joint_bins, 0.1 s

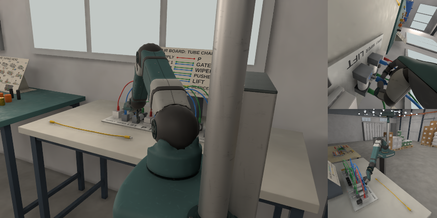R joints 58 59 78 -25 -72, 458 -682 81, -12 -88 -46, 99 -14 0, 2, tips 19 34 106, 19 57 108, 6 45 62. Torso joints 648. Base. Camera -78 561 502, 28 -92 -29, -95 -30 4

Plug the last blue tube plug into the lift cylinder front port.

128 130 128 125 124 0 128 128 128 128 128 128 128 128 128 128 128 128 128
